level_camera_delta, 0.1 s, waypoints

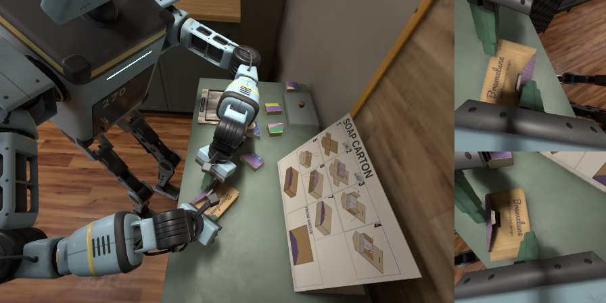R -8 644 247, 41 81 41, 78 -7 -62, 0. L -37 631 348, -31 90 -29, -77 -6 64, 0. Base. Camera 695, 4 79 61, 100 -5 0

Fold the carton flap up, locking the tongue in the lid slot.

R499510502500500502501 L501501499500500500500 B500500500
